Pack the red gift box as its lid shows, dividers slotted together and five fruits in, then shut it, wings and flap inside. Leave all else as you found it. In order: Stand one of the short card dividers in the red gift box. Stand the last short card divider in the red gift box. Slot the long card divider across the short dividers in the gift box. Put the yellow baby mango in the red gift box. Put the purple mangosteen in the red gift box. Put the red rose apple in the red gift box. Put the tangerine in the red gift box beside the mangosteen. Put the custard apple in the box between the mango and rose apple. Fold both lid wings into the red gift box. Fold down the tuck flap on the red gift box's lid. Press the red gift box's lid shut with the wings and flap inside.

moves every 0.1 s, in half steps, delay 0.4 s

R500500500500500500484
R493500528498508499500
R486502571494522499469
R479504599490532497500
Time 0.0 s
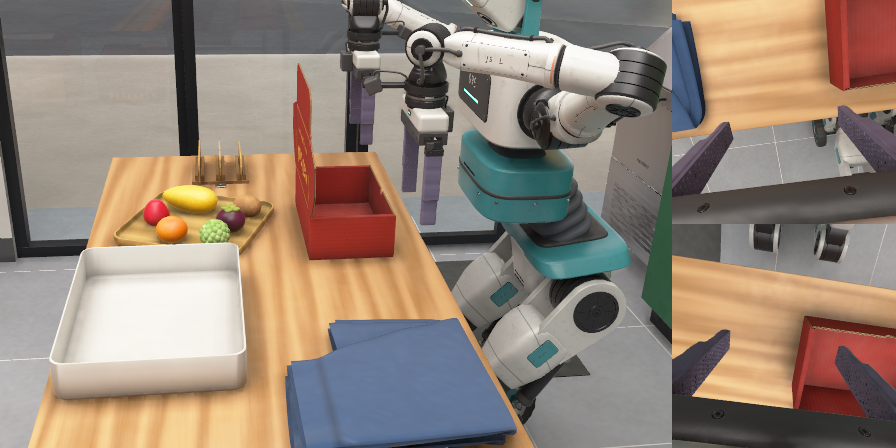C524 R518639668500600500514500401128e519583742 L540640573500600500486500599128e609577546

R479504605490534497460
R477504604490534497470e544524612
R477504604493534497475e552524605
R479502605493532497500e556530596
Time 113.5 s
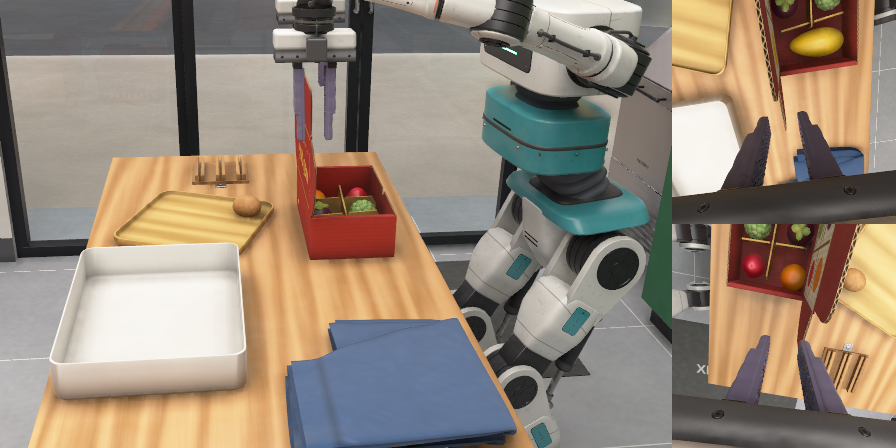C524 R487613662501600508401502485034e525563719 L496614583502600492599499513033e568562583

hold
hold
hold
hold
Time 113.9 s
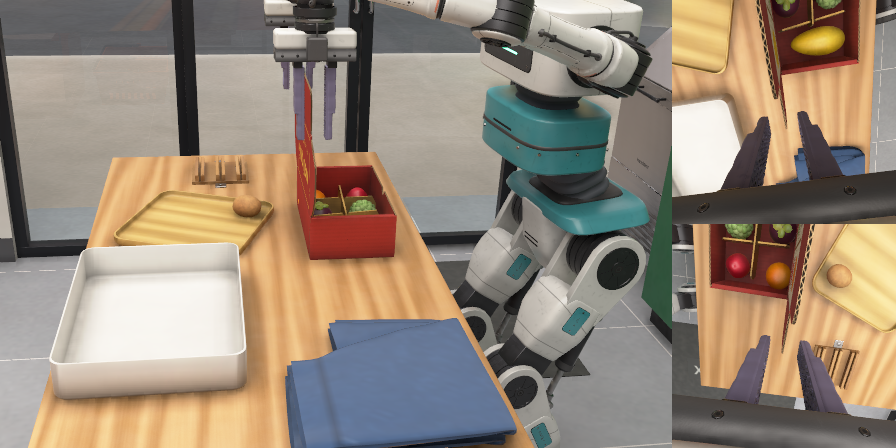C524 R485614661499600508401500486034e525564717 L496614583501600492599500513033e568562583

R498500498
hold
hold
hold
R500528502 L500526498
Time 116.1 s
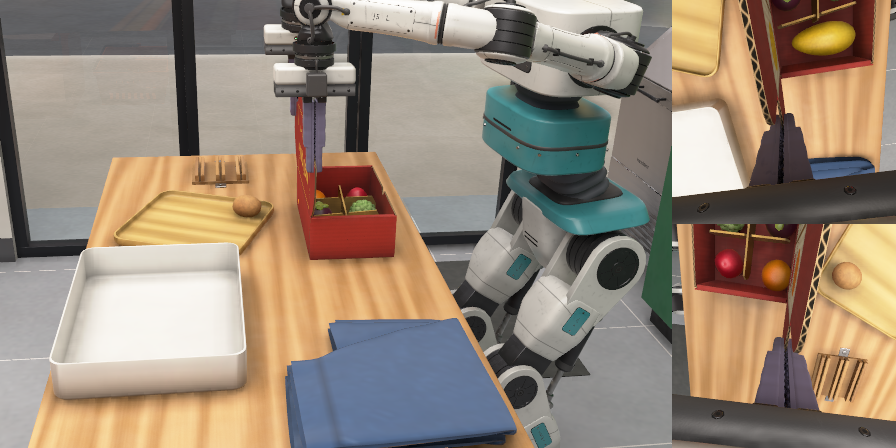C524 R485628662499600508401500486002e522570721 L496628582501600492599500514002e569568578

R514500496500536498500 L512500506500464500500
R514500496500536498500 L512498508500464498500
R514500494500536500500 L512498508500464498500
R516500494500536500500 L512500510500464500500
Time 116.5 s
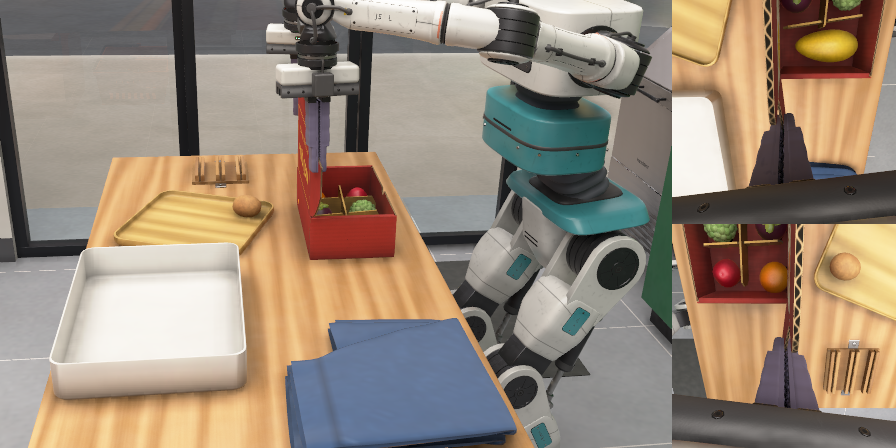C524 R487628662500600508400500504002e522570722 L498628582502600492595500531002e570567577

R516500494500536500500 L512500510500464500500
R514500492500536500500 L510498510500464500500
R512500490500536500500 L508498510500464498500e504494502
R512500490500536500500 L508498512500464500500e502490502
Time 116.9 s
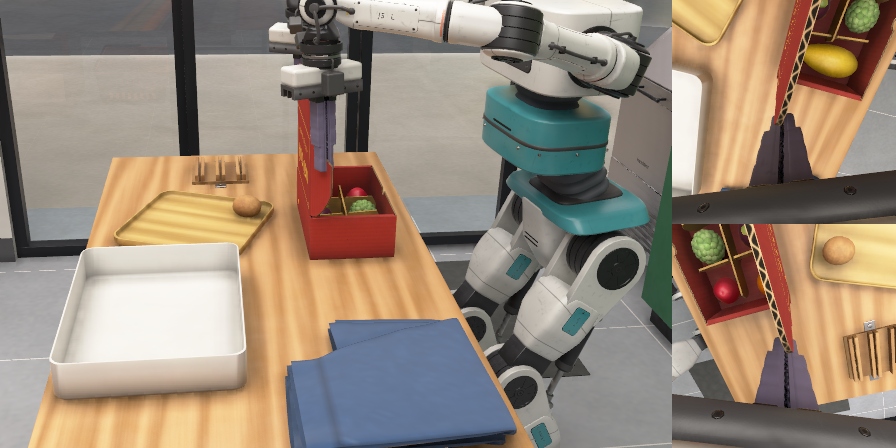C524 R489628661502600508405500531002e522569722 L500628583504600493584500555002e571567576

R512500490500536500500 L508500512500462500500e502492500
R512500488500536500500 L508500512502464500500
R510500488500536500500 L506498512502464500500
R510500488500536500500 L504498514500464500500
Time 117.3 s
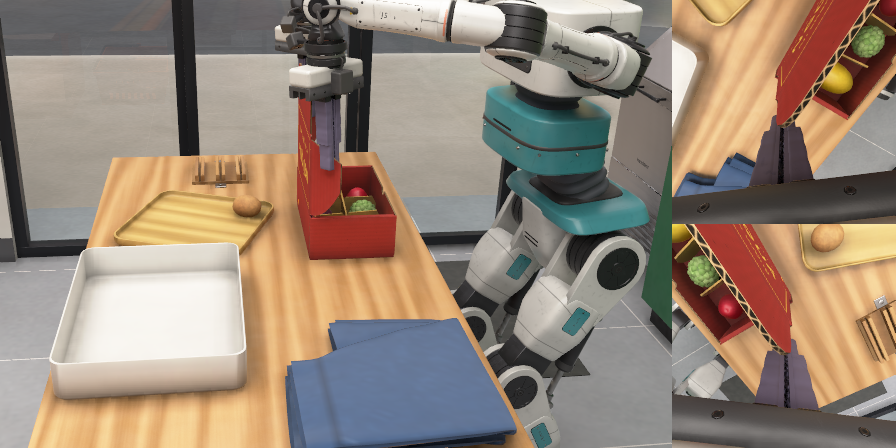C524 R492628660505600507419500558002e522569722 L503628586506600495563500578002e573565575

R510500488500536500500 L504498514500464500500
R510500488500536500500 L504500514500464500500
R508500486500536500500 L504500514502464500500
R508500486500536500500 L502500514502462500500
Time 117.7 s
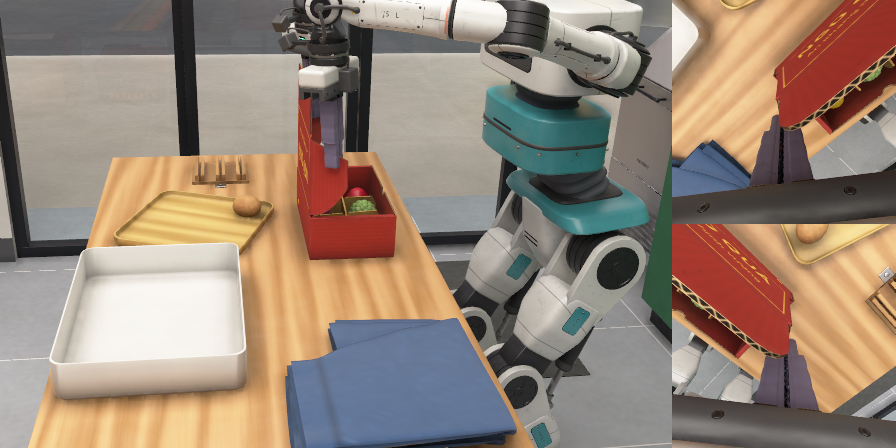C524 R494628658506600505435500576002e523569722 L504628588507600497543500590002e573565575

R506500486498534502500 L502500514500464500500e502490504
R508502486498534502500 L502500514500466502500
R510504488498532506500 L506502514500468506500
R512506490498528512500e502484514 L510504512500472512500
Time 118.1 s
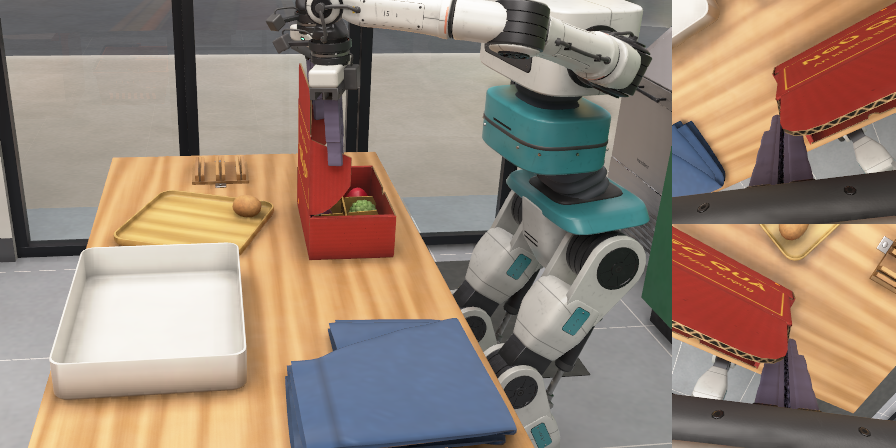C524 R496628655507600504458500591002e523568721 L505628591508600499517500599002e573565575

R518510494496520520500e502476528 L516510508500480520500
R522514498494510526500 L522514506498488526500
R526518502494504532500 L526518504496494530500
R526522502494502534500 L526520504496496534500
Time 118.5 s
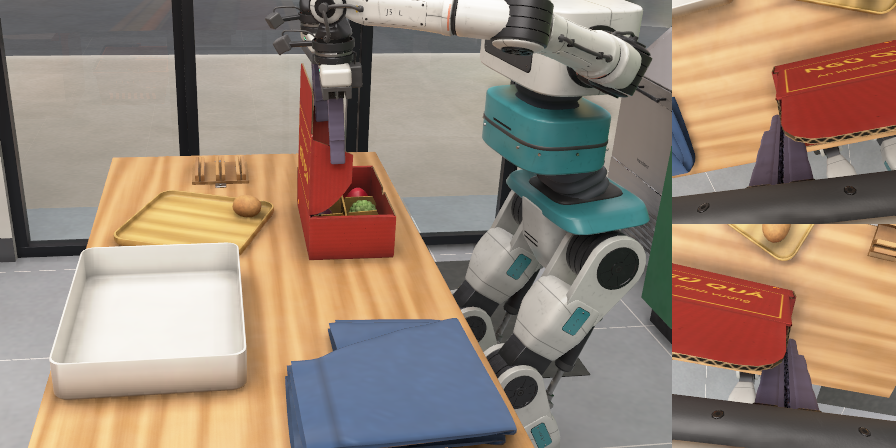C524 R498628653505600501483500599002e523567721 L506628594505600500491500600002e575563574

R526524504494502536500 L526522504496498534500
R524526504496500534500 L524524502496500534500
R522528504496500534500 L524526502494502532500e556514469
R520528506496498532500 L522526502494502530500e550516473
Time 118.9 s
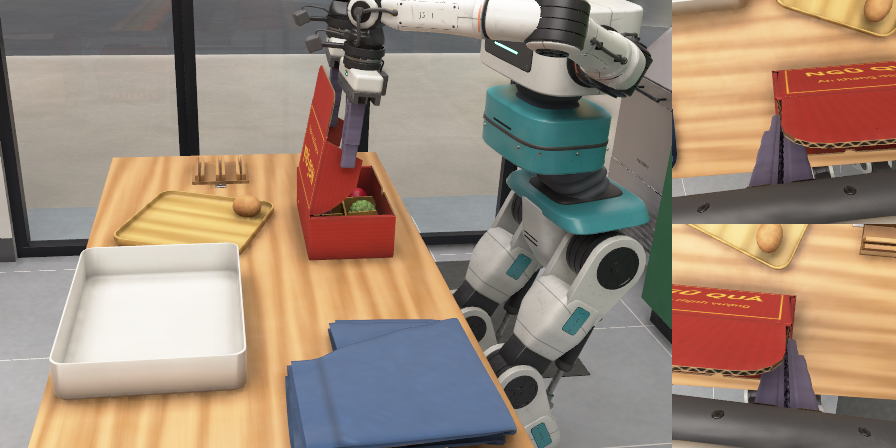C524 R503631652486599498493501600002e524562728 L510631596486599498480499598002e587561563

R520530506498496532500 L522528502494504530500e546526475
R518528506498498532500 L520528502494504526500
R512518504498498520500 L512516502496504516500
hold
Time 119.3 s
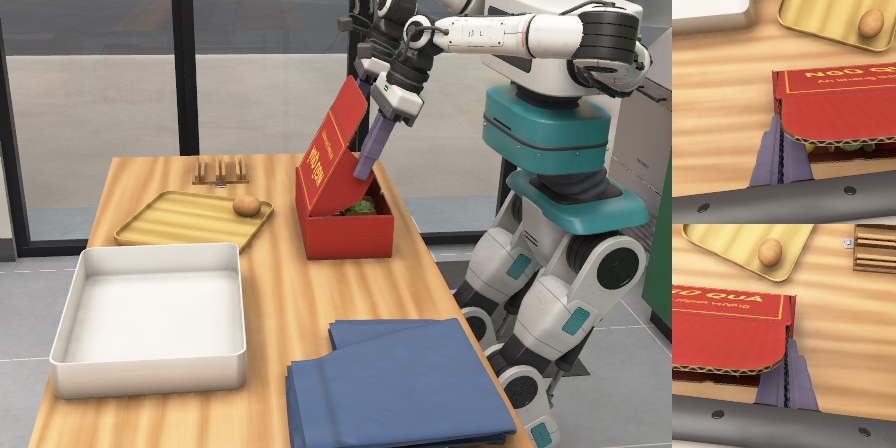C524 R508636653459591494492503600002e526557729 L516636596458591495481497598002e602564554

hold
L500500502
R500502500500500500523
hold
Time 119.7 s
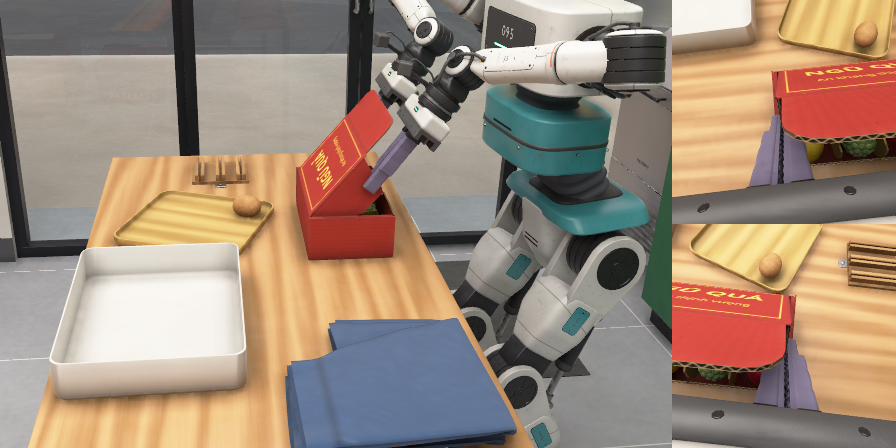C524 R511641653441580491489502599002e527556723 L519641596440580492484498599002e610570549

hold
hold
hold
hold
R502496502
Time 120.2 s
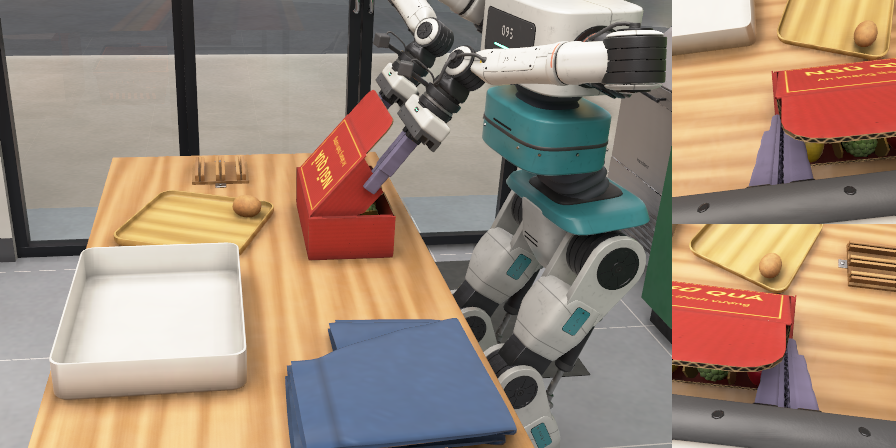C524 R511641654441580492489502599002e527556723 L519641596440580492484498599002e610570549

R516478502
R528460506500502500500e516470504
R526458524
R518468538
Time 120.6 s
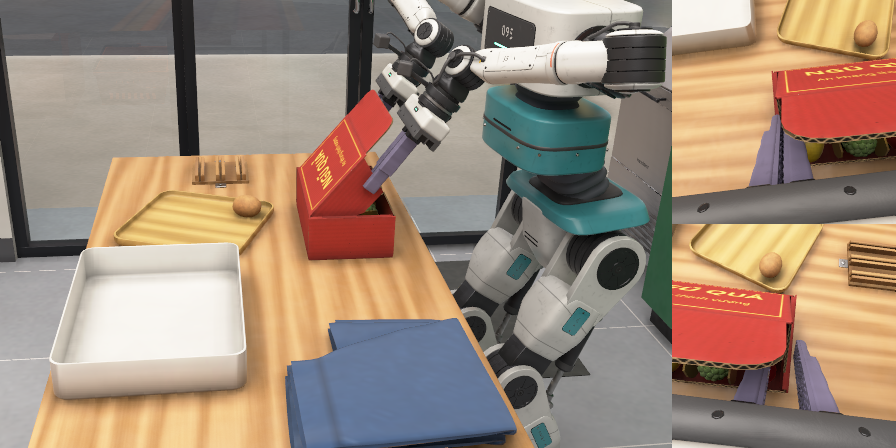C524 R511641653441581492489502599025e527556723 L519641596441580492484498599002e610570549

R508482536496500498500
R502492526492500494500
R500494520488502488500
R500494518484502484503
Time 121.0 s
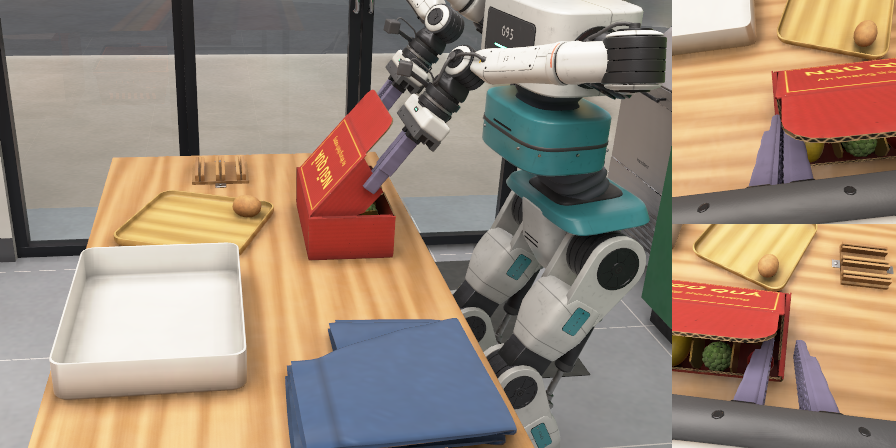C524 R517634657441580492489502599025e530551725 L519641596441580492484498599002e610570549

R500496514484502484500
R502498508484502484500
R502498506484502486500
R500496506484502486500
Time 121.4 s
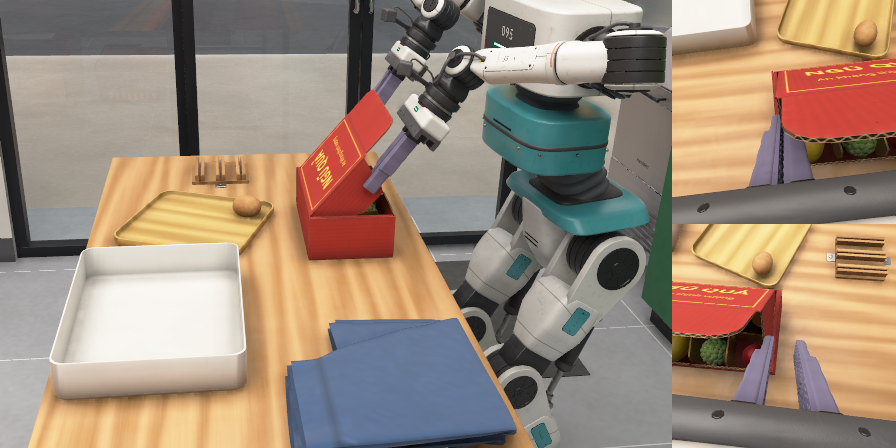C524 R517631663447584485491512599025e529551741 L519641596441580492484498599002e610570549

R500496506484502484500
R502496506482502482500
R502494506480502482500
R502494506478502480503e511526560
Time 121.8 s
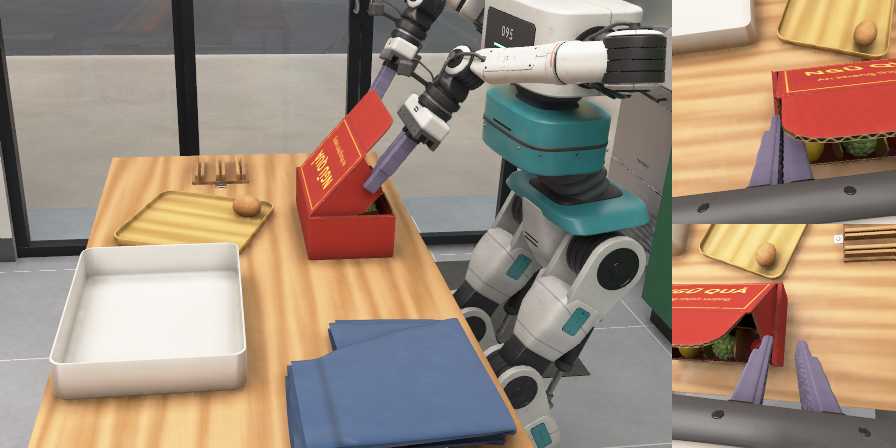C524 R517631665456586475494525597028e528556753 L519641596441580492484498599002e610570549

R500494504476504478500
R502494502474504476504
R502492502474502476500
R500490502474502476500
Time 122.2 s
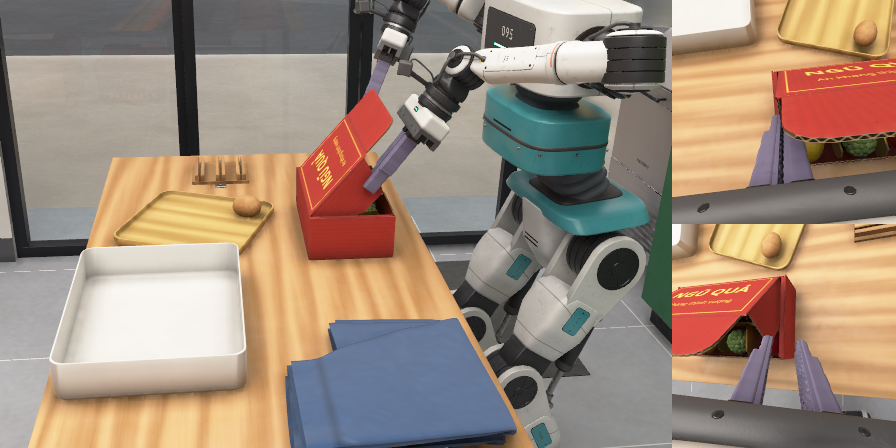C524 R518630666466587464499538593028e528560762 L519641596441580492484498599002e610570549

R500490500472504476500
R502490498472504474500
R502490498474502474503
R502488496474502476500
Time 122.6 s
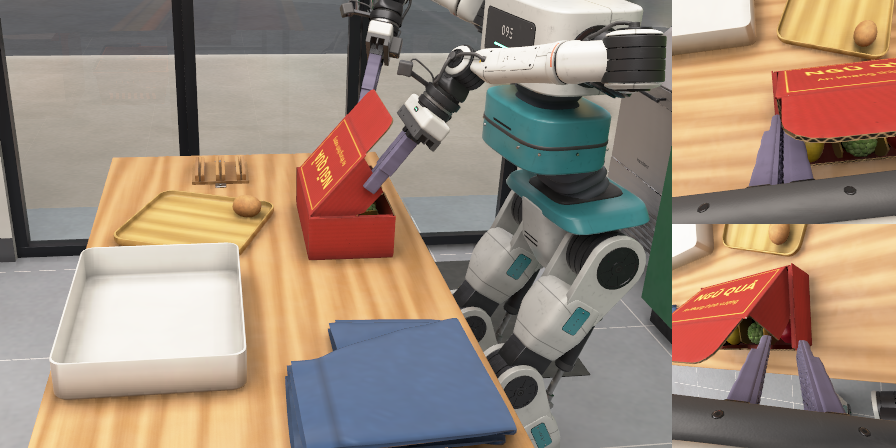C524 R518628667482582446511556582032e533570778 L519641596441580492484498599002e610570549

R502488496474502476500
R502488496472504476500
R502486494472504476500
R502486492474502476500
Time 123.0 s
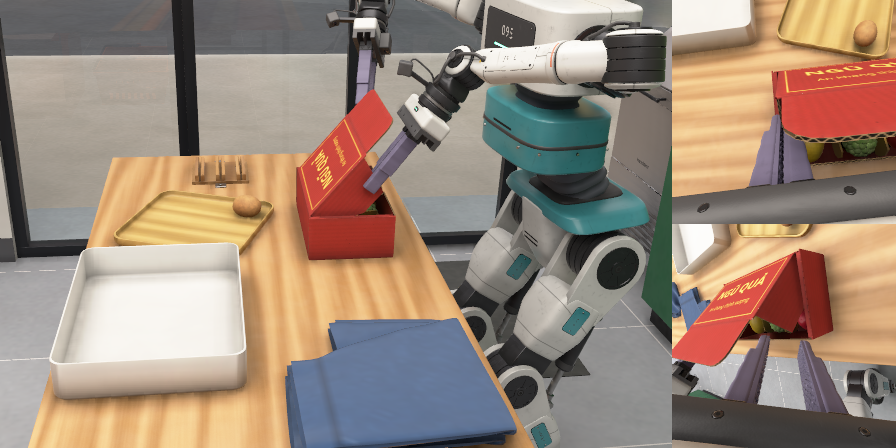C524 R519625666495571430524569569035e537579787 L519641597441580492484498599002e610570549

R500486492474502476500
R500488492472504476500
R500486490472504476500
R500484490474502476500
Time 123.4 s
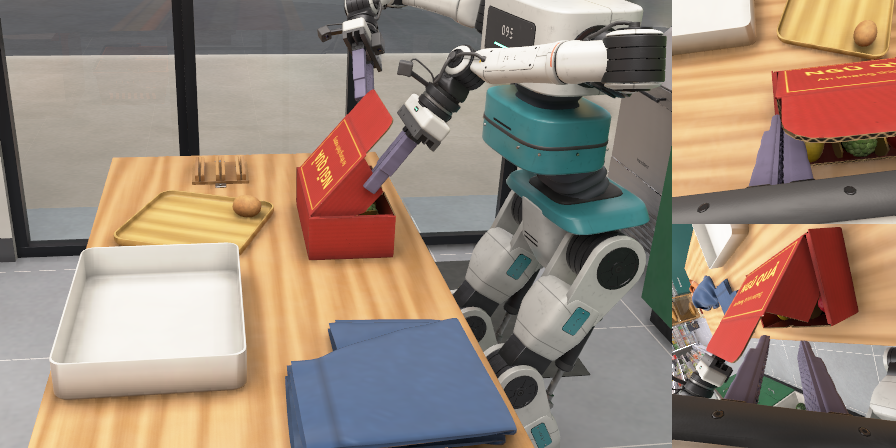C524 R519623665504558418537575555035e540585791 L519641597441580492484498599002e610570549

R500484490474502476500
R500486490472504474500
R500486490472504474500
R498484492474502476500
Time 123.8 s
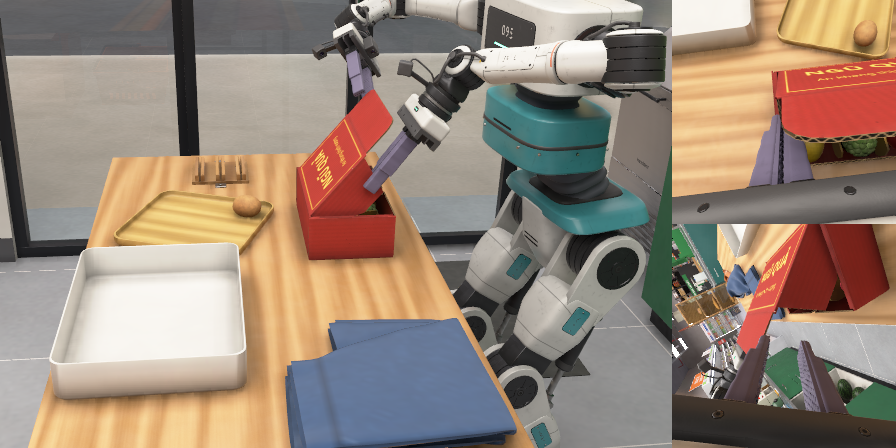C524 R519620663511538408552576538035e542592793 L519641597441580492484498599002e610570549

R498484492474502476500
R498486492474502478500
R498490496484502486500
hold
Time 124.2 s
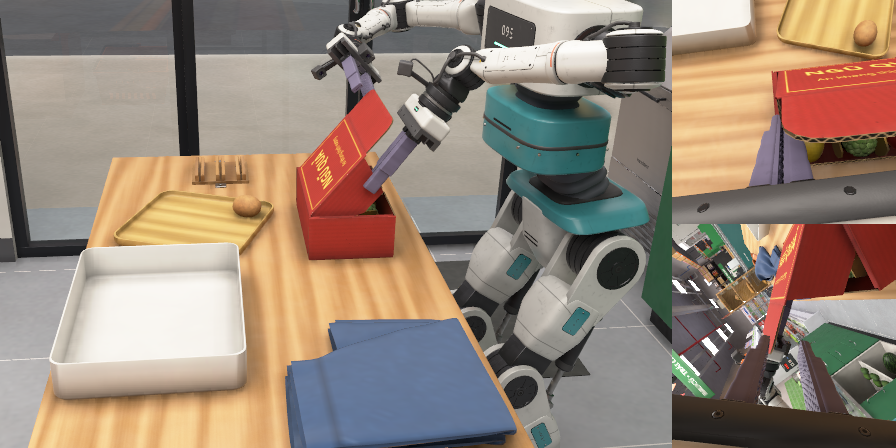C524 R519617661513517402567571521035e544600794 L519641597441580492484498599002e610570549

hold
hold
R506502474
R511502448498500502500
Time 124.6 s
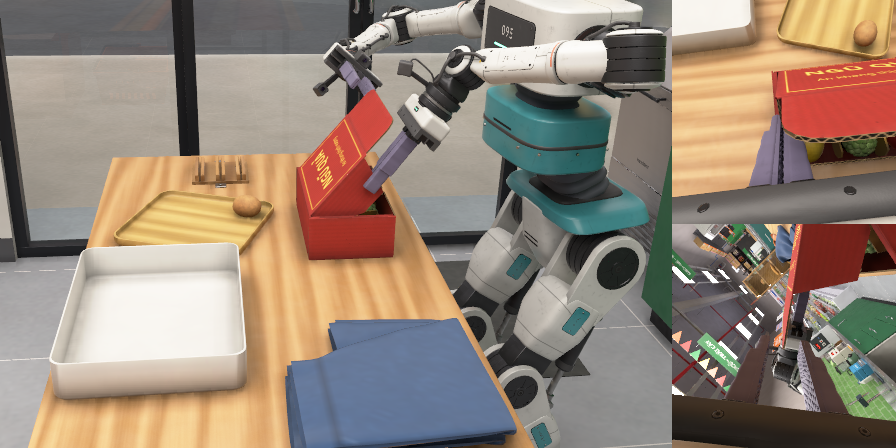C524 R518614660513501401576564510035e545608793 L519641597441580492484498599002e610570549

R511502436
R507502442
R506500466
R502500490
hold
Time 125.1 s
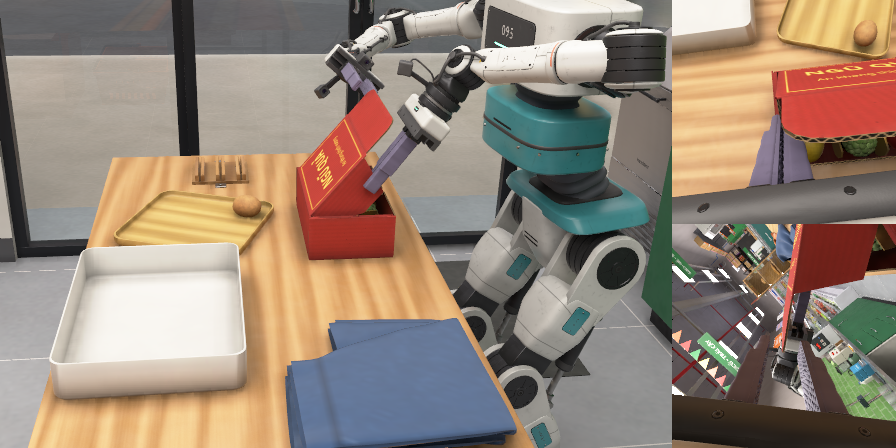C524 R520614652513500401575565510035e540611787 L519641597441580492484498599002e610570549

R498500500500500500465 L500500500500500500523
hold
R500500500
hold
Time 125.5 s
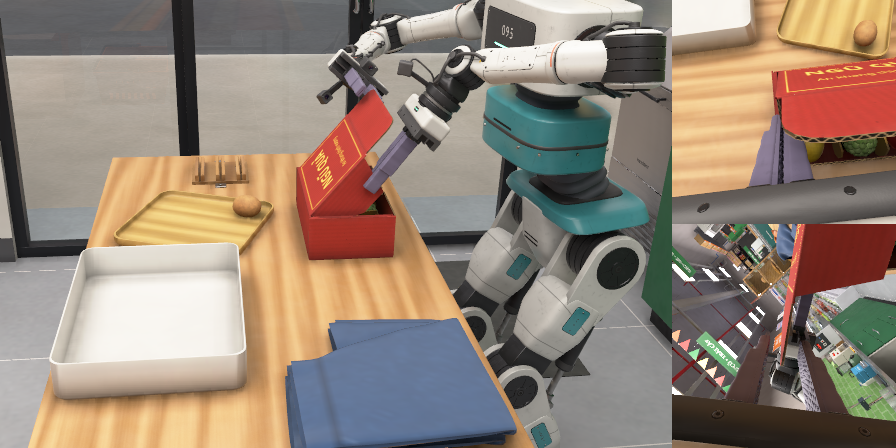C524 R521614646513500401575565510035e537612784 L519641597441580492484498599002e610570549

hold
hold
L502496500
L516478500
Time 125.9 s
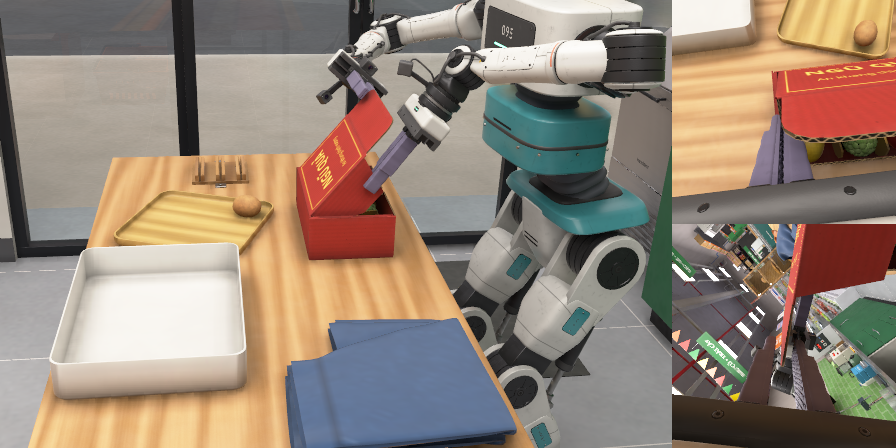C524 R520614646513500401575565510010e537612784 L519641597441580492484498599012e610570549

L530460496
L534460474
R502502502502500500500 L527470450
R506508502500500514500 L519480438500504498500
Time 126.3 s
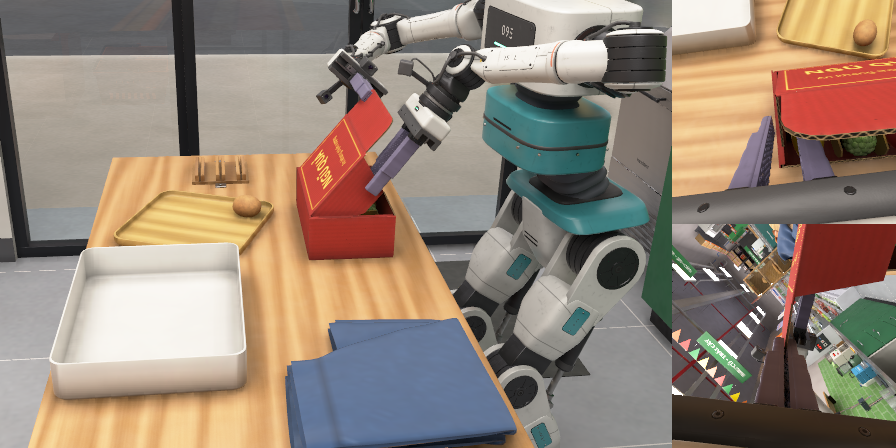C524 R520614646513500401575566510002e537612784 L520641597441580492484498599025e610570549

R510512502498500528500 L513484442500508496505
R512516502496500532500 L505478456498514492500
R510516502496500534500 L500472470496522490511
R510518502496500536500e506510504 L498474484496524490500
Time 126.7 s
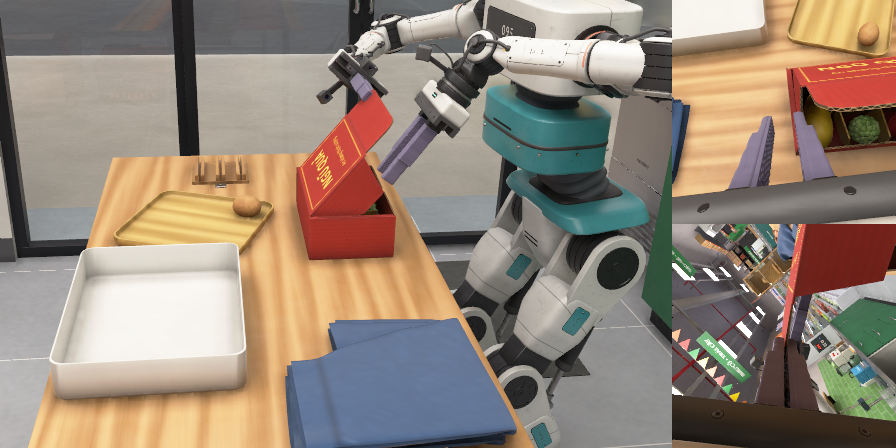C524 R521615646513500401574567510002e537612784 L527633589441580493485498599025e622572546

R508518502496500536500 L496478494496522490500e492480504
R508518502496500536500 L496478500496520490500
R506518502496500536500 L496478500496520490505
R506520502496500536500 L494476498496524490500
